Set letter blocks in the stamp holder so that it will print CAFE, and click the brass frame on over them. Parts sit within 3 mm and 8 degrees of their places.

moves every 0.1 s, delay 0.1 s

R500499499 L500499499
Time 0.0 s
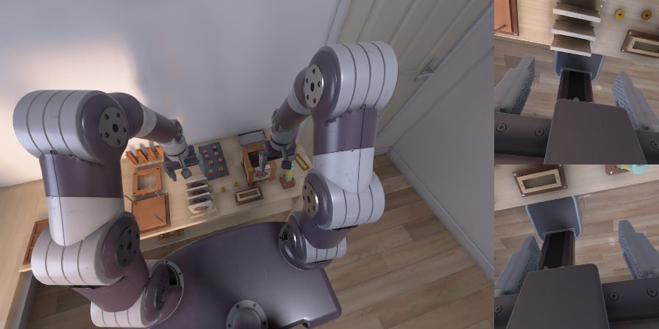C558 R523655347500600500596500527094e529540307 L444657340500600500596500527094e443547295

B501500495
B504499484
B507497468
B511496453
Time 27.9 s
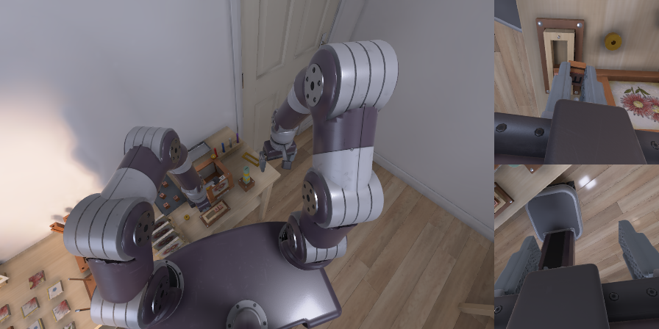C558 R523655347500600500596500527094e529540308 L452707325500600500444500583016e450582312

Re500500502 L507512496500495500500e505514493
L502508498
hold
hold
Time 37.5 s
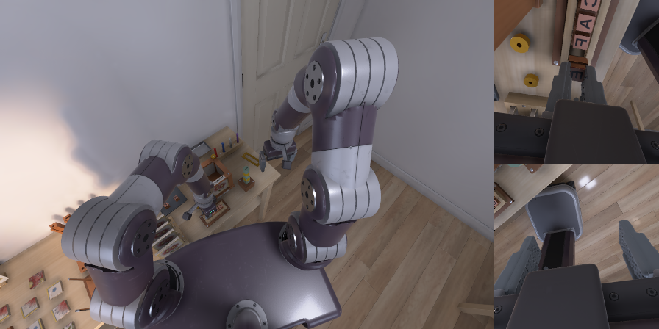C558 R523655347500600500596500527094e529540308 L452712319490599491565500424016e455588307

L499505499
L499510499
L499511499
L500507500
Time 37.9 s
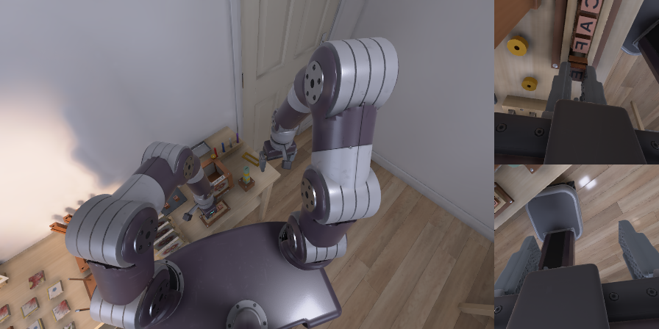C558 R523655347500600500596500527094e529540308 L452714319490599491565500424016e455590308

L501504500
L501502500
L502501501502500499500
L502501501503500497500
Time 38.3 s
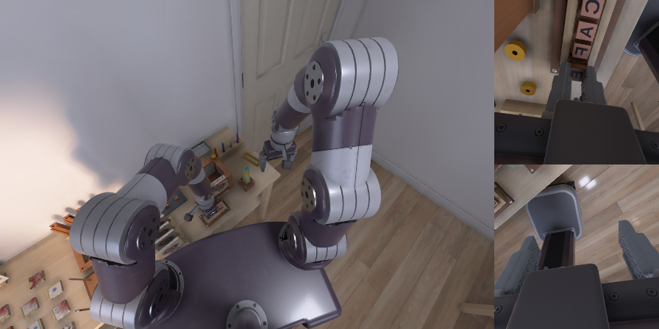C558 R523655347500600500596500527094e529540308 L452716320489599491565500424016e455592309

L501503500505500494500
L499504499506500493500
L499504498505500494500
L499504498504500496500
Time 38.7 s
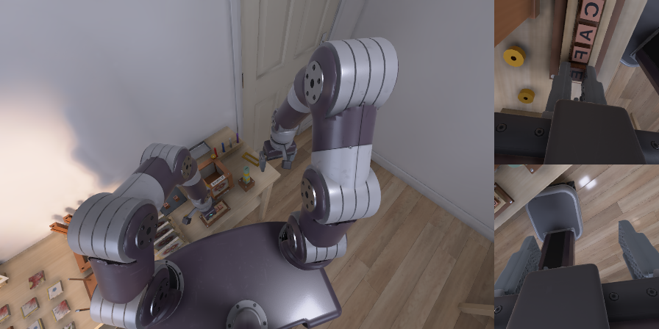C558 R523655347500600500596500527094e529540308 L453718320497600498565500424016e453592309

L499504498
L499503499
hold
L500500499
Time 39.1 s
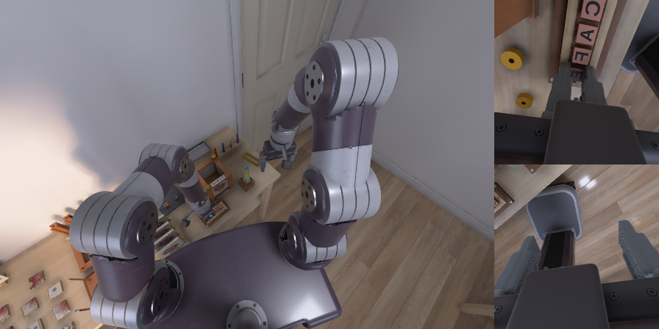C558 R523655347500600500596500527094e529540308 L452720320500600500565500424016e451593310

hold
hold
R498507506500498500468 L500500499500500500512
R495516514500495500500 L500499499
R491527525500492500500 L499492499
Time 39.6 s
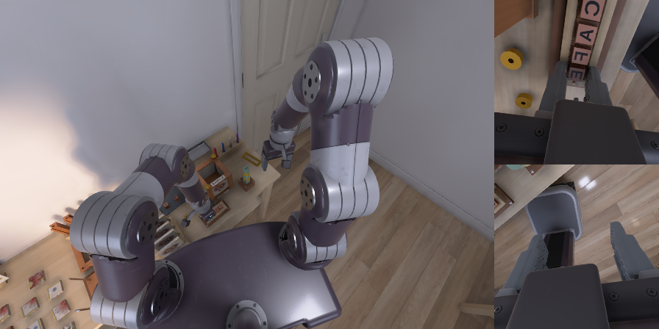C558 R522657350500600500596500529063e529540310 L452720320500600500565500424028e451593311

R488536534500489500500 L497484500500500500540
R486543540501487500500 L489478503500500500540
R486546541501485500500 L479476507501500499536
R486544539501486500500 L469475512
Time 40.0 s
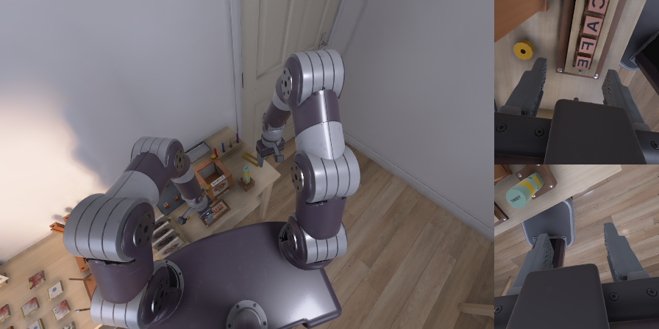C558 R517673364500600499590500545062e525553327 L449713321500600501565500424083e449588311

R487540537501487500500 L462475516
R490532530501490500500 L466479515
R494520519502494500500 L477486509
R496512511502496501500 L486491506
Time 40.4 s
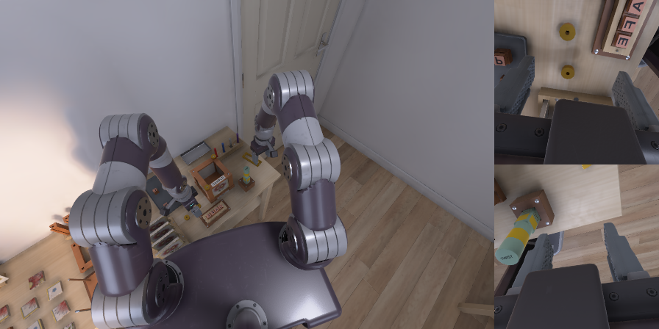C558 R513689377500600499581500559062e521571340 L436704327501600501565500424094e438578317

R497509508501497501500 L489492505
R498509509501497500500 L489492505
R497510510501497500500 L488493505499500501500
R496510510500496500500 L487494504
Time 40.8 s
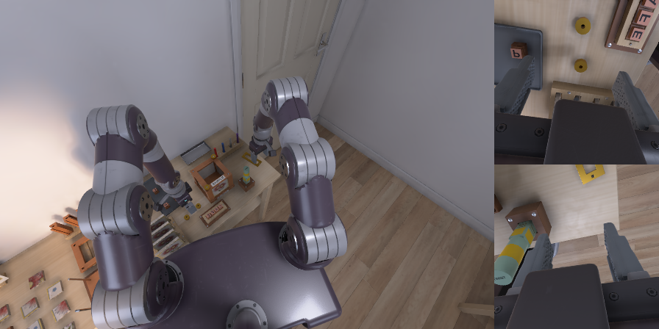C558 R511693382500600500578500562062e520576344 L431700329500600501565501424094e433574319

R497510509500496500500 L488494504
R497511509501497500500 L488492505
R494522519501494500500 L477485511
R489536533501489500500 L463477518
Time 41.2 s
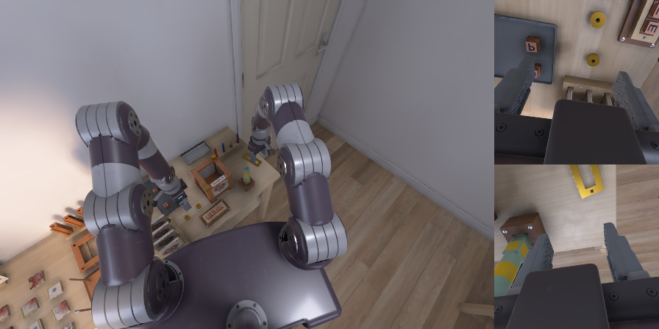C558 R510698387500600500575500567062e519582347 L426698331498600500565501424094e430572319

R487542536500488500500 L459475520
R489539531501490500500 L462478517
R494531519501493500500 L472483512
R498522508 L482488507
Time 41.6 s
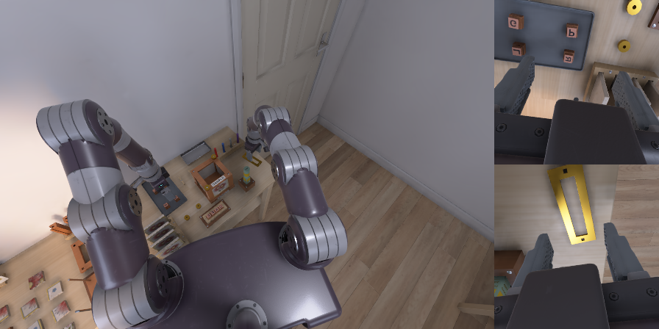C558 R506715400500600499564501577062e517605352 L410688339501600500565500424094e421567313

R500512502 L490493503
hold
hold
R500499500
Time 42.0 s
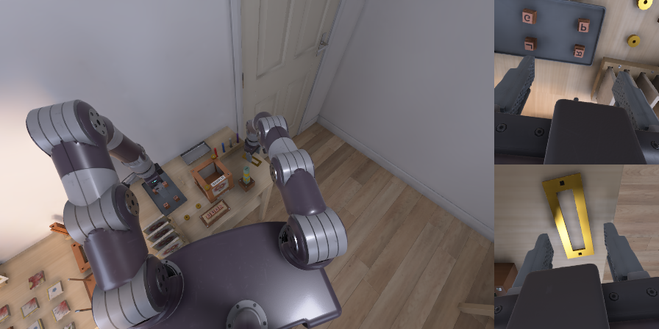C558 R505720402500600500562500578062e517614353 L406686341500600500565500424094e418566312

hold
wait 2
R501498498 L501499499
hold
R501498498 L501499499
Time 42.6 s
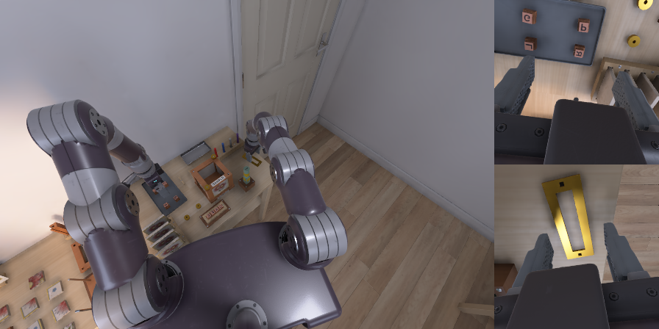C558 R505720402500600500562500578062e517614352 L406686341500600500565500424094e418566312

hold
hold
hold
R498504499500499500496
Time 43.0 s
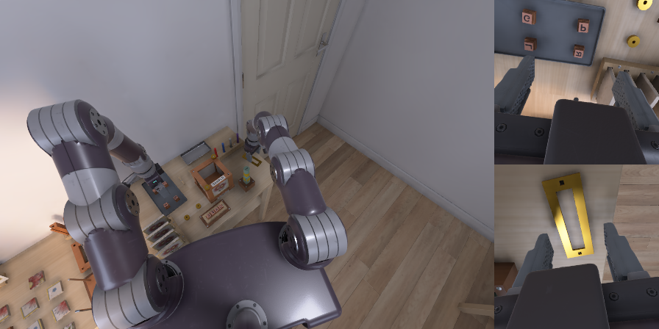C558 R505719401500600500562500578062e517613352 L407686341500600500565500424094e418566312

R497510499500499500494
R496511499500498500500
R496508499
R497507499
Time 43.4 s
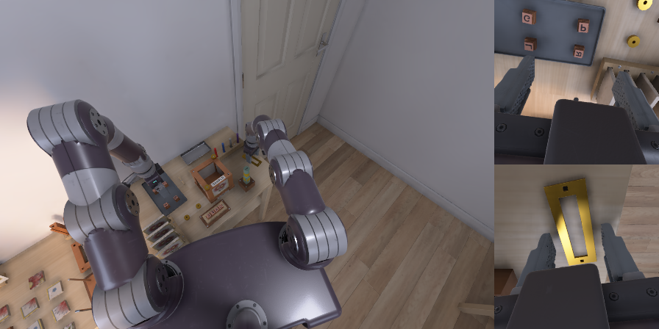C558 R504723402500600500561500580056e516618352 L407686341500600500565500424094e418566312

R499507499
R501506499
R501503499501500500497
hold
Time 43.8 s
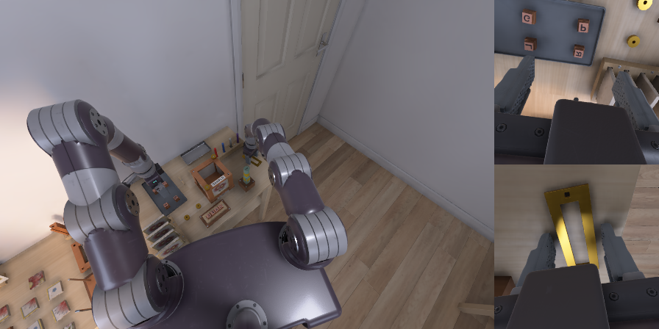C558 R503726401500600500560500580056e516622352 L407686341500600500565500424094e418566312

hold
hold
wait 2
R500499499500500500477
hold
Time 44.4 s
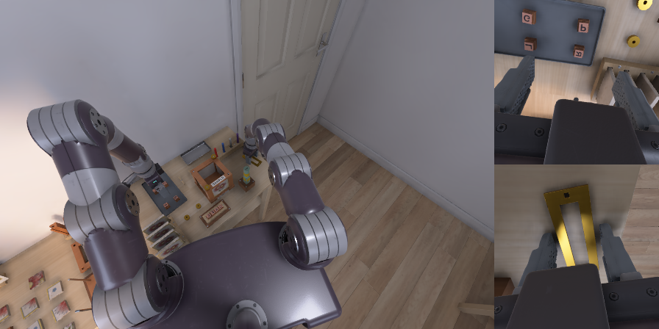C558 R503727402500600500560500580053e516621352 L407686341500600500565500424094e418566312

hold
hold
R500494498
R500484497500499500500
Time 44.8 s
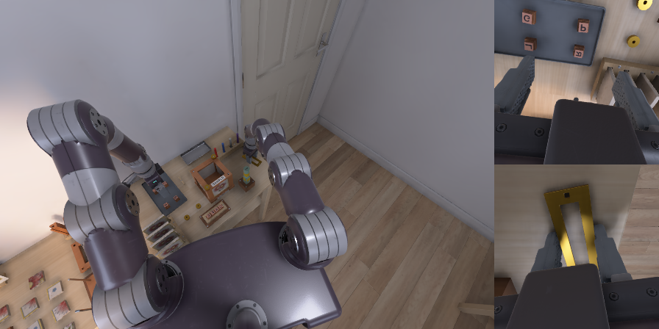C558 R503726402500600500560500580041e516622352 L407686341500600500565500424094e418566312

R496470493499495499500
R490457485498488498500
R483450477497482497500
R479447473497478496500 L500499498
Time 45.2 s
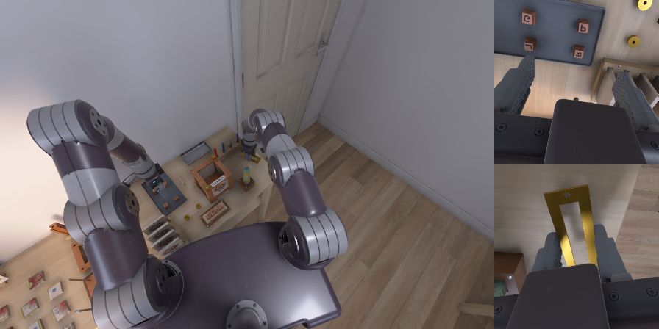C558 R500713397502600500551499586041e514609351 L407686341500600500565500424094e418566311

R477448470497475495500
R477450469497474495500
R478453467498474495500
R478456462498474496500
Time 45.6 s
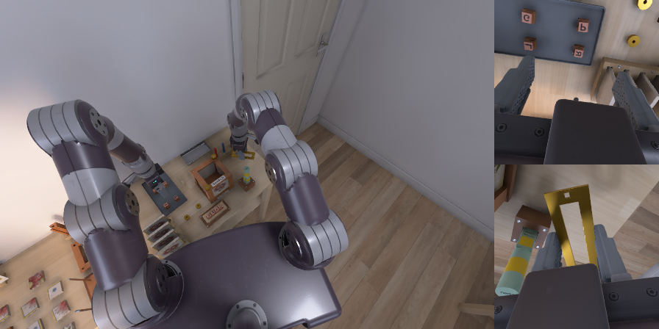C558 R491692386509600499518499598041e506586344 L407686341500600500565500424094e418566312

R479464454499474498500
R480476446499475500500
R482489441498477503500
R482499437497478505500
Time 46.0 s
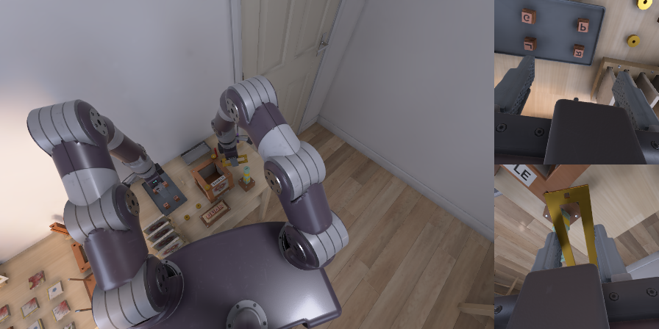C558 R482680366511599503481499598041e500569331 L407686341500600500565500424094e418566312

R482508437497480505500
R481515438497481505500
R476522442497481505500
R471529450497481504500
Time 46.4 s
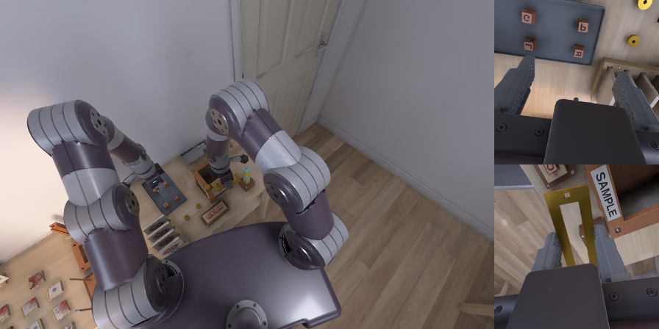C558 R474684341504600502454500589041e493563320 L407686341500600500565500424094e418567312

R469534460498483503500
R471535471499487502500
R479532482499492501500
R490525491499496501500
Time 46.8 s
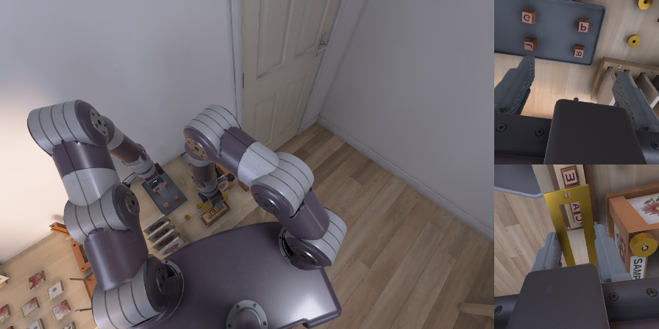C558 R462698327501600500436501577041e481573314 L407686341500600500565500424094e419567312

R497516497
R501507499
hold
R501499499
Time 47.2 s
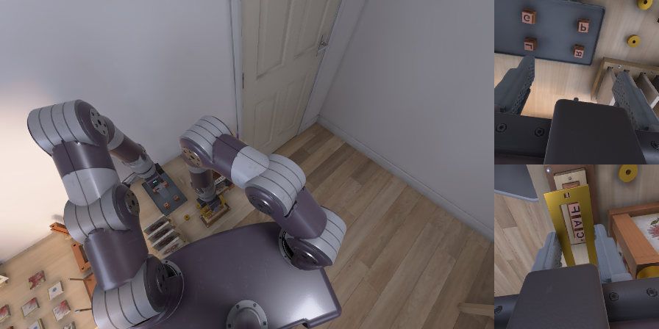C558 R460704325500600500434501575041e477580314 L407686341500600500565500424094e418567312

hold
R500499499501500500500
R499499498502501499500
R499505498502501498500
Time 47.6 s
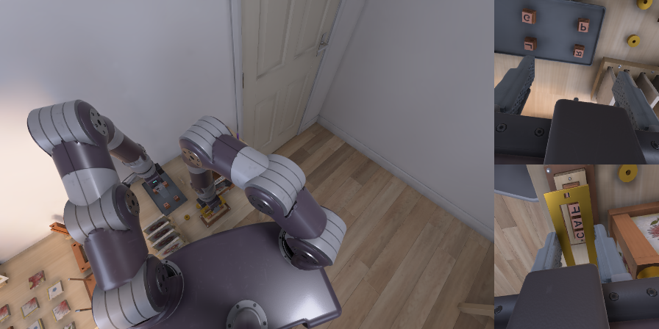C558 R460704325501600501435500576041e477580314 L407686341500600500565500424094e418567312

R500515499
R501523499
R501523500
R501518500
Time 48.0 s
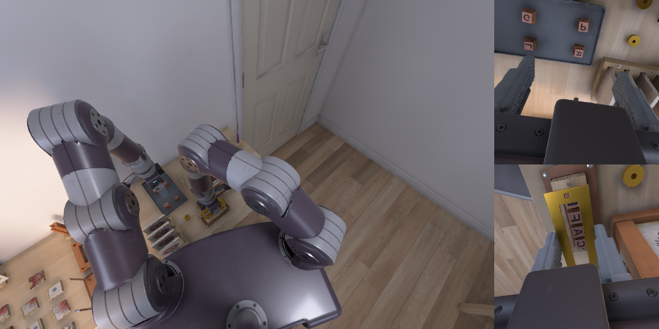C558 R459712325503600502435501576041e474585314 L407686341500600500565500424094e418567312

R501510499
R501504499
R501501499
hold
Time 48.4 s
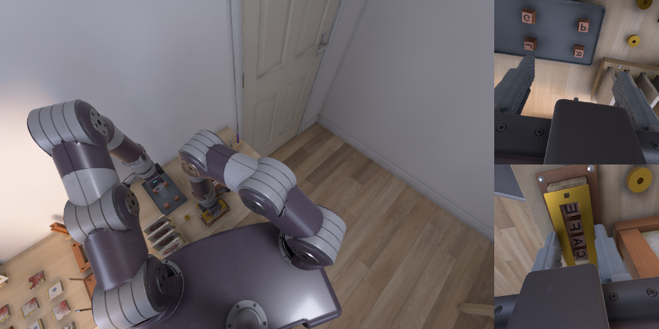C558 R459716325502600502435500576041e473591315 L407686341500600500565500424094e418567312

hold
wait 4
R502499500
hold
hold
